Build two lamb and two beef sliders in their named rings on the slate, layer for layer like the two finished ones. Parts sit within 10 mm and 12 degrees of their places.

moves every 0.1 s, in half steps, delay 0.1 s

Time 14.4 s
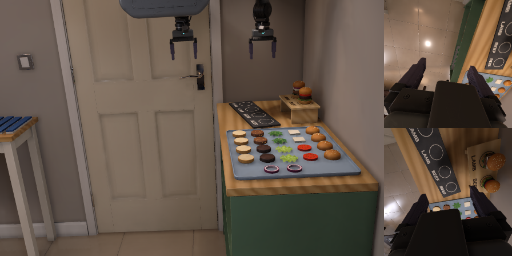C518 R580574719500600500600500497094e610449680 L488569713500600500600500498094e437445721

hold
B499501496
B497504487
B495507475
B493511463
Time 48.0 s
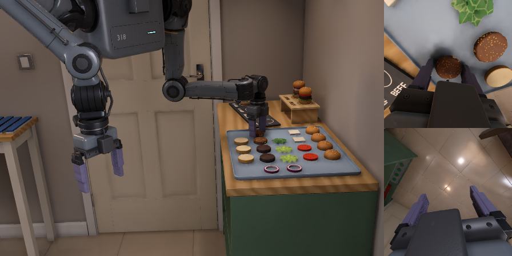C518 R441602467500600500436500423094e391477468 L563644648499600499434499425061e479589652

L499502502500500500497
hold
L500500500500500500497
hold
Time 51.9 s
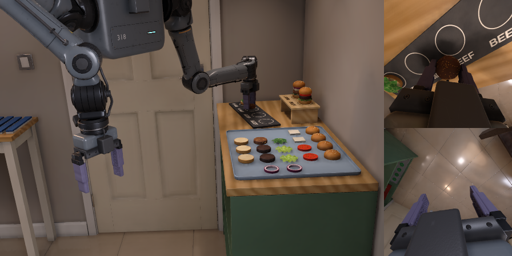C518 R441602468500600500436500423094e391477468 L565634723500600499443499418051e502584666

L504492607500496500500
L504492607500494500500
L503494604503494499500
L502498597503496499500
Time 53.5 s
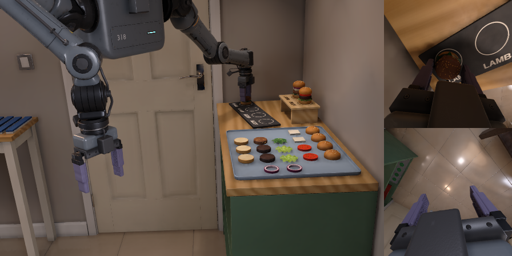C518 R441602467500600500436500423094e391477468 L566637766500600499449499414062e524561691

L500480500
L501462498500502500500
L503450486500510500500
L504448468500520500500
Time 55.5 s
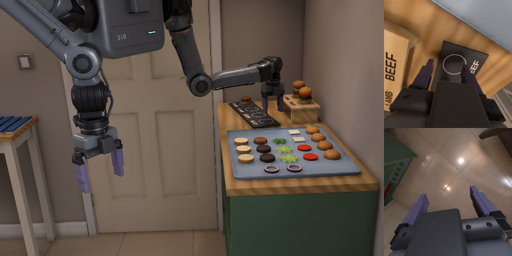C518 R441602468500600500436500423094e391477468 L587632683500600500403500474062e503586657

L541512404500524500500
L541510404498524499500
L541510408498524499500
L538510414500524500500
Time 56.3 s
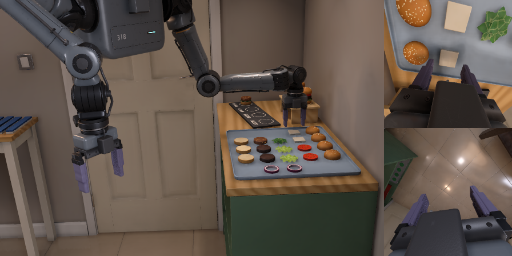C518 R441602467500600500436500423094e391477468 L602636648500600500400500501062e513584646

hold
hold
L498526499500502500497
L498550499
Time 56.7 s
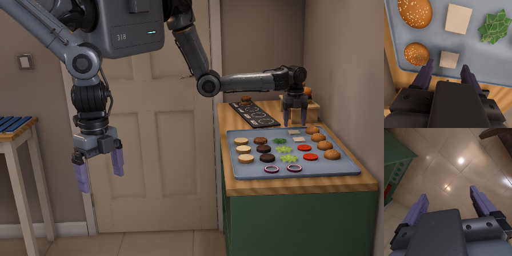C518 R441602468500600500436500423094e391477468 L602636648500600500400500501062e514584645

L496542498
L500520500
L502508501
L500502500498500499497
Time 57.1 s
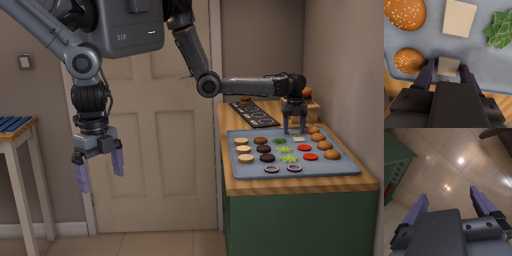C518 R441602467500600500436500423094e391477468 L602644648500600500400500502059e513584642

L500500500
L500500500500500500497
hold
L500500500500500500497
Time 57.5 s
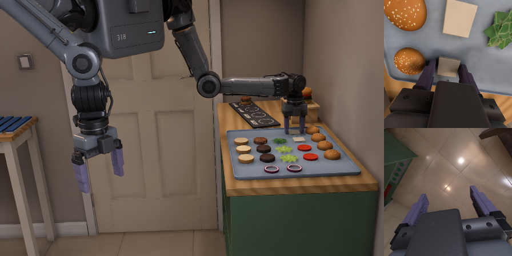C518 R441602467500600500436500423094e391477468 L602644648500600500400500502053e513584642

hold
L500500500500500500497
hold
L500500500500500500497
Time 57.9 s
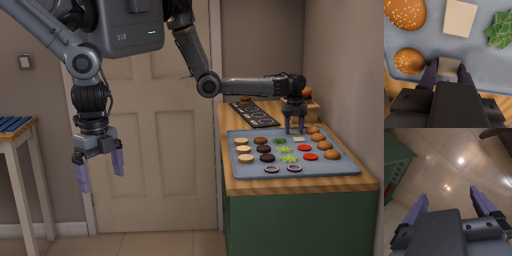C518 R441602467500600500436500423094e391477468 L602644648500600500400500502047e513584642

hold
L500500500500500500497
hold
hold
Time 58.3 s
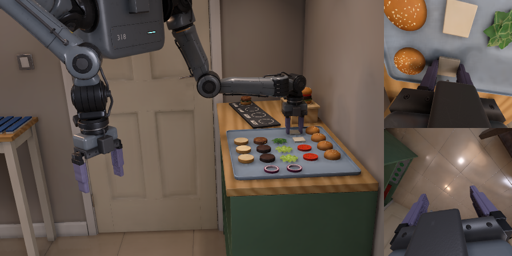C518 R441602467500600500436500423094e391477468 L602644648500600500400500502042e513584642

L500500500500500500497
hold
hold
L500500500500500500497
L500500500500500500496
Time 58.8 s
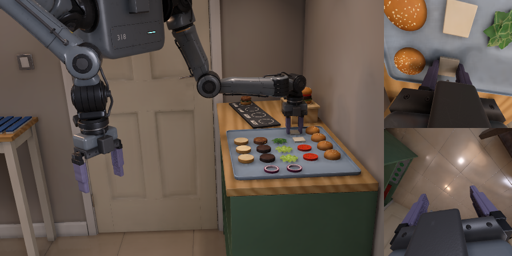C518 R441602467500600500436500423094e391477468 L602644648500600500400500502040e513584642

L500498500500500500508
L500486500500500500508
L500472500
L500462500
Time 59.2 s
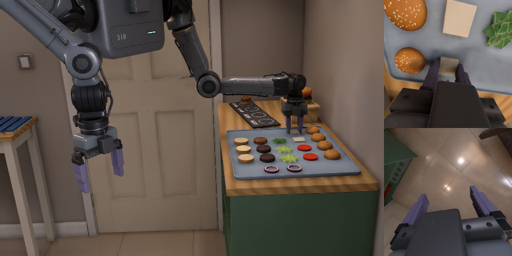C518 R441602467500600500436500423094e391477468 L602643648500600500400500502037e513584642

L500462500
L500476500
hold
hold
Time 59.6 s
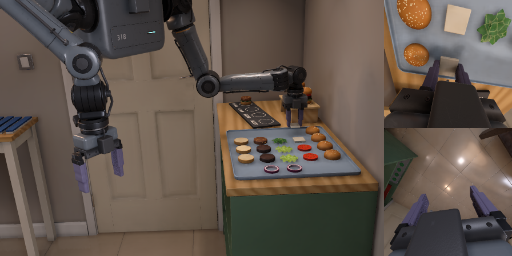C518 R441602468500600500436500423094e391477468 L602636648500600500400500502037e513584645

hold
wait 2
L493500517
L484498539
L472496564500498500500
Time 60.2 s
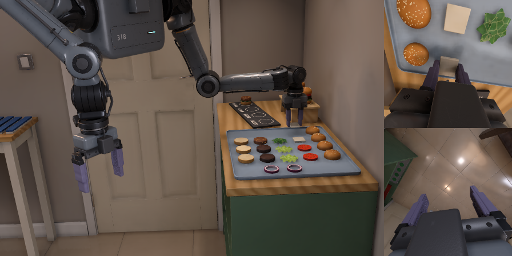C518 R441602467500600500436500423094e391477468 L601636650500600500400500502037e511585646

L465494581502496501500e477506531
L459494592502496501500e477504533
L462492595500496500500
L460494594500494500500
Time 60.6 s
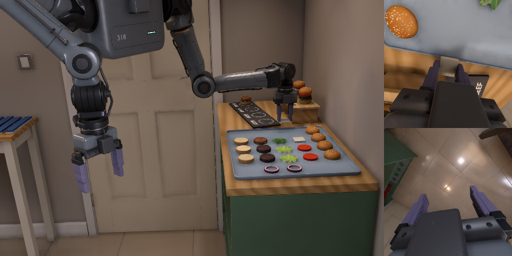C518 R441602468500600500436500423094e391477468 L593634669500600500400500499037e506586652

L460494594
L464494596502496501500
L466492597502494501500
L467492598
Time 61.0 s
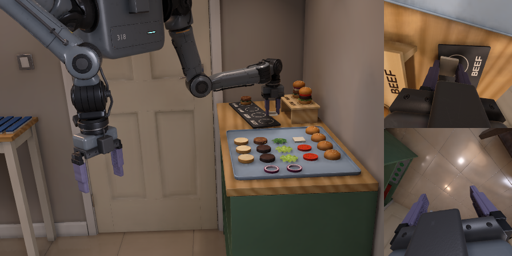C518 R440602467500600500436500423094e391477468 L585633687500600500400500496037e503586655

L467494598500496500500
L470494597500494500500
L472492598502496501500
L474492599502496501500
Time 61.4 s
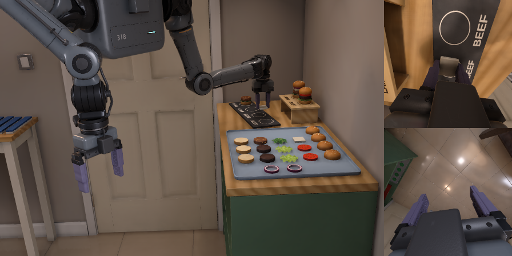C518 R441602467500600500436500423094e391477468 L578632709500600499400500492037e504585660

L475492600502494501500
L480492600
L482492601500496500500
L482492601500494500500
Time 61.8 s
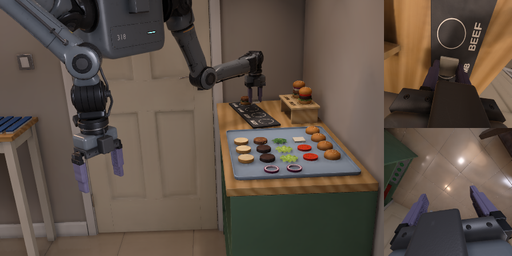C518 R441602467500600500436500423094e391477468 L572630732499600500401499489037e509581669

L482494600
L485496594503496499500
L485498587503494499500
L486504572502494501500
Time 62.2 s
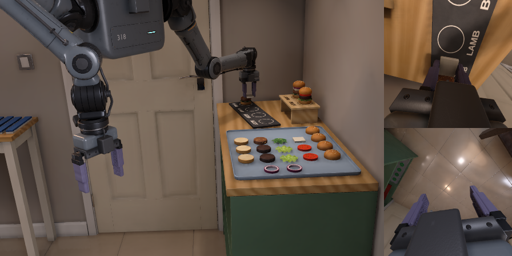C518 R441602468500600500436500423094e391477468 L568629754500600500401500486037e515573681

L491512554
L495518529
L499518511
L499512502500498500500
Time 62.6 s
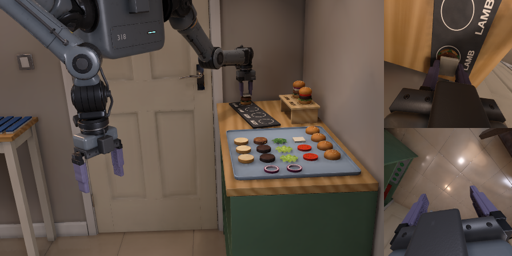C518 R441602468500600500436500423094e391477468 L566631766499600500401499483037e518565690

L500504500
hold
L501500498
L501500498500500500528
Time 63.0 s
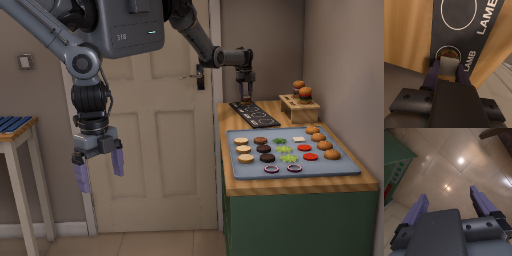C518 R441602468500600500436500423094e391477468 L566633767499600500402499482037e519565691

hold
hold
hold
hold
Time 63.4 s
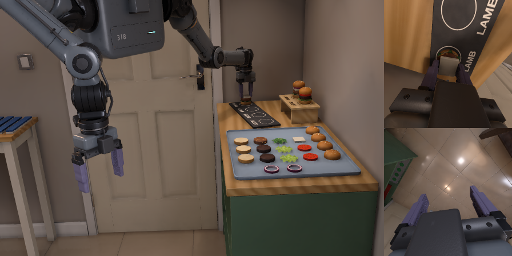C518 R441602468500600500436500423094e391477468 L566633766499600500402499482048e519565691

hold
L500498500
L499486497
L498474487
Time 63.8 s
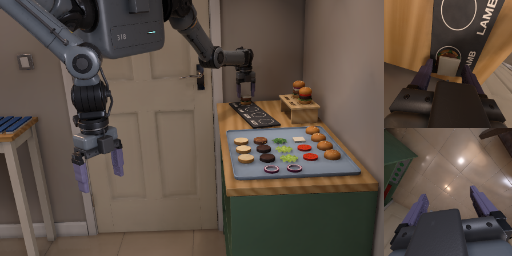C518 R441602467500600500436500423094e391477468 L566633766499600500402499482065e519565691

L498476458
L499486427
L498496403
L497502396
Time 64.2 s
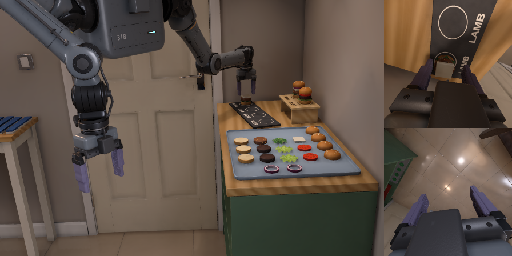C518 R441602467500600500436500423094e391477468 L566628755500600500402500482065e512575679

L497506392
L498508390
L497508392498500499500
L496508393
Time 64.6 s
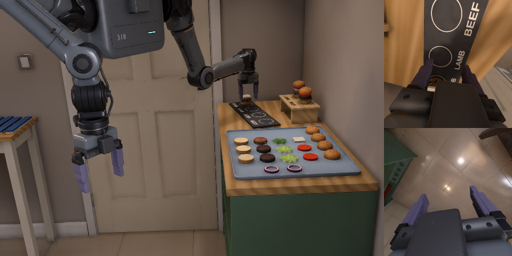C518 R441602467500600500436500423094e391477468 L565628734500600501402500482065e505583668

L497508392e450520455
L497508392
L496508393
L496508393
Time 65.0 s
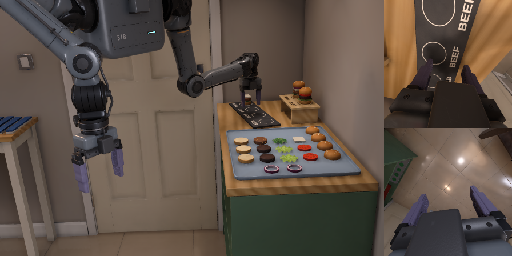C518 R441602467500600500436500423094e391477468 L565630710500600501402500482065e494587657

L497506392
L498506394
L498506394
L498506394
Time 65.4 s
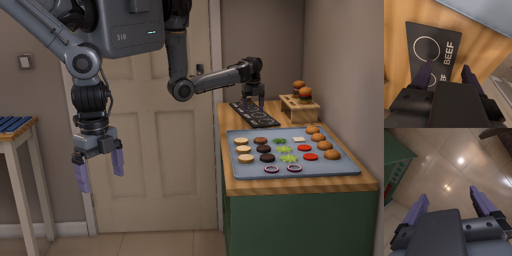C518 R441602467500600500436500423094e391477468 L564631686500600500402500482065e483589651

L498506394e470498504
L498506394
L497506396
L498506394
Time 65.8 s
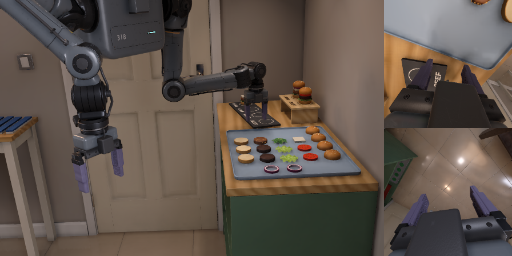C518 R441602468500600500436500423094e391477468 L564633662500600501402500482065e476588651

L499506393
L499506393
L498506394
L498506394
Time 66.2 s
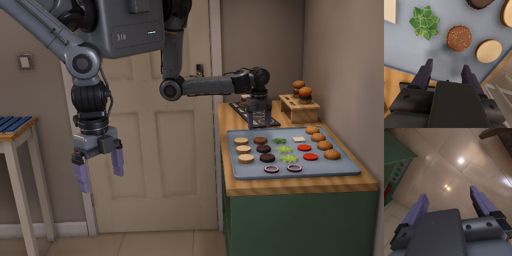C518 R441602467500600500436500423094e391477468 L563634638500600501402500482065e477588653

L498506394
L499506393498500499500
L498506394
L497504392
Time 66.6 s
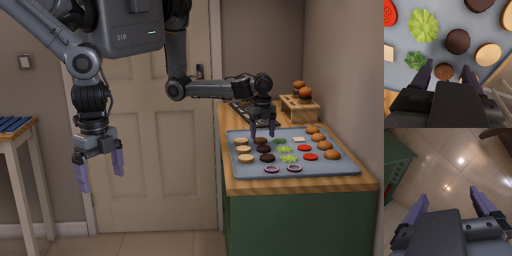C518 R441602468500600500436500423094e391477468 L563636614500600501402500482065e484589652

L499504393
L499506393
L496506393
L496506393
